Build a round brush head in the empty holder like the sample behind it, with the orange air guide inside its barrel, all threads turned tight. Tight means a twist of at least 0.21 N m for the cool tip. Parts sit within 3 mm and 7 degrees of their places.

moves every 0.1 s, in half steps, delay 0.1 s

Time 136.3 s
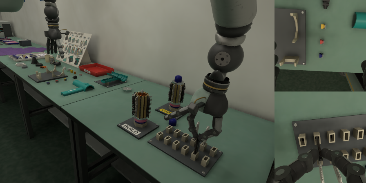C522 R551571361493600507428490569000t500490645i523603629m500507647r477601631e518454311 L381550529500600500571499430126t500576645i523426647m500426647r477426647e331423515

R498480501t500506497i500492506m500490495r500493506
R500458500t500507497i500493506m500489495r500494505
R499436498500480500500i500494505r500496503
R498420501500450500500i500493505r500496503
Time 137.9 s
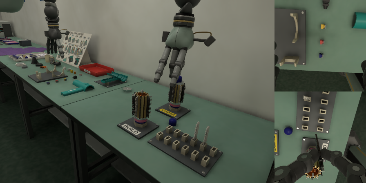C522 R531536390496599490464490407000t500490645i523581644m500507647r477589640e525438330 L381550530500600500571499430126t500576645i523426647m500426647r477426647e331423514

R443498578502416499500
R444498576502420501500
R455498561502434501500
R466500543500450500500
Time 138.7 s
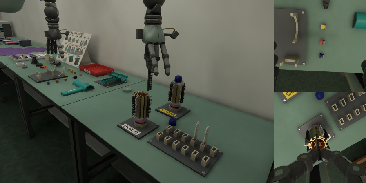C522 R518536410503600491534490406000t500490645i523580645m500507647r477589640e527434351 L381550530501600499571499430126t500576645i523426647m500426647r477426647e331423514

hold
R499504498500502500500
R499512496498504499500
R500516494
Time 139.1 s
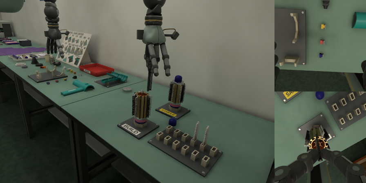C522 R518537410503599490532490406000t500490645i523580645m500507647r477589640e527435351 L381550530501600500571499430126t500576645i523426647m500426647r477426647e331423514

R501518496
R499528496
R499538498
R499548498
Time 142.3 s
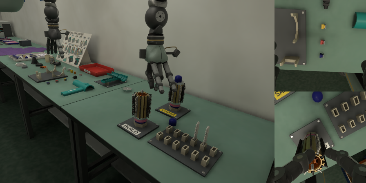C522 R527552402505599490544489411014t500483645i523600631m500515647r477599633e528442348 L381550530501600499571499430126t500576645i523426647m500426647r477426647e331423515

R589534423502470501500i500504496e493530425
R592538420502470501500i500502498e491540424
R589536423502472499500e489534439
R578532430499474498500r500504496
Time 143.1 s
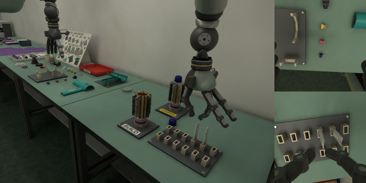C522 R556565378507600494571491430014t500483645i523603629m500515647r477598633e525450327 L381550529500600500571499430126t500576645i523426647m500426647r477426647e331423514

hold
hold
hold
Rr500504496
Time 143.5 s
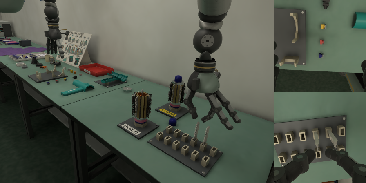C522 R556565377507600494571491430014t500483645i523603629m500515647r477598633e525450327 L381550530500600500571499430126t500576645i523426647m500426647r477426647e331423514

hold
R496498501
hold
hold
Rr500504496
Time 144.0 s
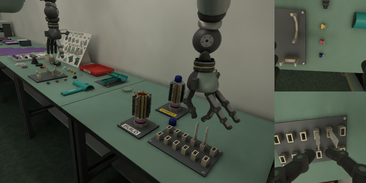C522 R556565378507600494571491430014t500483645i523603629m500515647r477597634e525450327 L381550529500600500571499430126t500576645i523426647m500426647r477426647e331423514

hold
R499504498t500503500m500497500r500505495
R497516497500498500500t500505500m500494500
R497526497498498501500t500505500
R498528499t500505500m500494500
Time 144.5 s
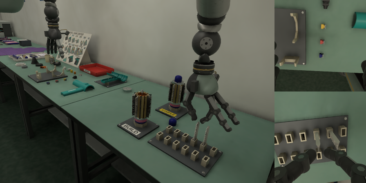C522 R556569378507600493571490431006t500487645i523603629m500510647r477598633e525451329 L381550529500600500571499430126t500576645i523426647m500426647r477426647e331423514

R498524499t500505500m500494500
R498512499t500505500m500494500
Rt500501500m500498499
Rt500503498i500498502m500493496r500504497
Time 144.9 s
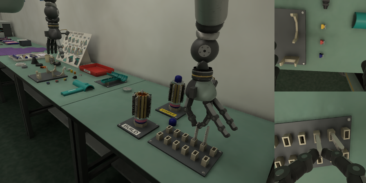C522 R556571378507600493571490431000t500490646i523603629m500508648r477598633e525453330 L381550530500600500571499430126t500576645i523426647m500426647r477426647e331423514

Rt500506497i500494505m500488494r500501500
R499492498m500489495r500496503
R499470498t500507497i500494505r500493506
R500446500500508500500i500494505r500493505
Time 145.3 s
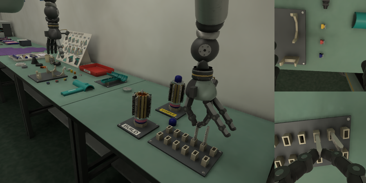C522 R556569377507600493571490431000t500490645i523597633m500507647r477594636e525452329 L381550530500600500571499430126t500576645i523426647m500426647r477426647e331423514

R500432500500536500500i500494505r500496503
R498428501500566500500i500493505r500497502
R495426504500584500500i500493504r500496503e499476498
R491430507500588500500i500496503r500497502
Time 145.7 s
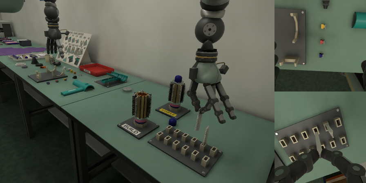C522 R555554378504600491537491408000t500490645i523590639m500507647r477590639e524447326 L381550529500600500571499430126t500576645i523426647m500426647r477426647e331423515

R485434513498590501500i500495503
R478444517498590501500i500494503
R473450522500588500500i500498501r500501499e501478512
R468458526500590500500i500498501e502476516
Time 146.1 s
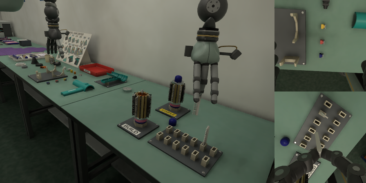C522 R550540382497600492464491407000t500490645i523584642m500507647r477586642e524443326 L381550530500600500571499430126t500576645i523426647m500426647r477426647e331423514

R461466532498590501500i500497501e504476515
R455474538498592501500e505484517
R450486543500590500500e504492515
R445492547500590500500i500496502e504502515
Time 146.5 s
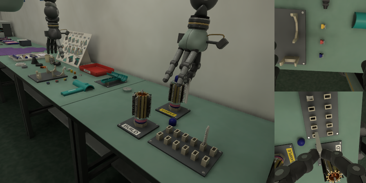C522 R540536391492600495414491450000t500490645i523581644m500507647r477584643e525440328 L381550529500600499571499430126t500576645i523426647m500426647r477426647e331423515

R439494550500590500500e505492524
R435498551500590500500e505492526
R435498551500590500500e505496526
R437500551501590502500
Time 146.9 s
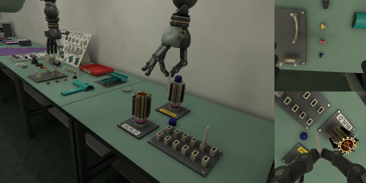C522 R529536401491600500401491506000t500490645i523578645m500507647r477584643e526439333 L381550530501600500571499430126t500576645i523426647m500426647r477426647e331423514

R439498550501588502500
R446498544500578500500
R457498533500560500500
R471498523500542500500
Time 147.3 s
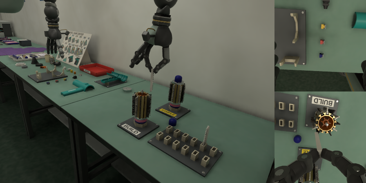C522 R517536411493600505419491559000t500490645i523578645m500507647r477584643e527441338 L381550530501600500571499430126t500576645i523426647m500426647r477426647e331423514

R486500508501520502500
hold
hold
hold
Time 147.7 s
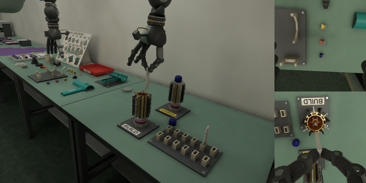C522 R515536413492600506425490566000t500490645i523578645m500507647r477584643e527441339 L381550530500600500571499430126t500576645i523426647m500426647r477426647e331423514

R499498498
hold
R499498498
R501498498
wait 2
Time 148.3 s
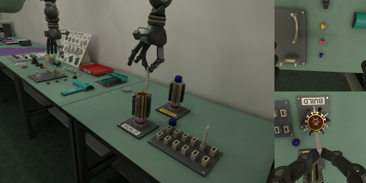C522 R516536413492600506425490565000t500490645i523578645m500507647r477584643e527441339 L381550530501600500571499430126t500576645i523426647m500426647r477426647e331423514

R498506499502500499500
R498514499504500499500
R497518497
R497522497
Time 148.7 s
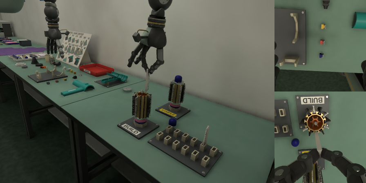C522 R516539413493599508425490565000t500490645i523578645m500507647r477584643e527442338 L381550530501600500571499430126t500576645i523426647m500426647r477426647e331423514

R499530498
R499540498
R499550498e504516513
R498556499e505518517
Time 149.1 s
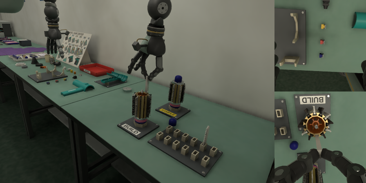C522 R515547413493599507425490565000t500490645i523578645m500507647r477584643e527446340 L381550530501600500571499430126t500576645i523426647m500426647r477426647e331423514

R499548498
R499538498
R499522498
hold
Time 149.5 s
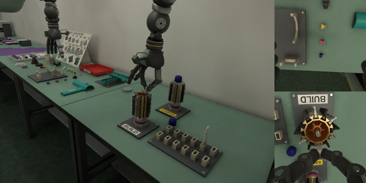C522 R516556413493599507425490565000t500490645i523578645m500507647r477584643e528449342 L381550530500600500571499430126t500576645i523426647m500426647r477426647e331423514

hold
hold
R498502499t500503499m500495498r500502499
R498504499t500501500m500499500r500501500
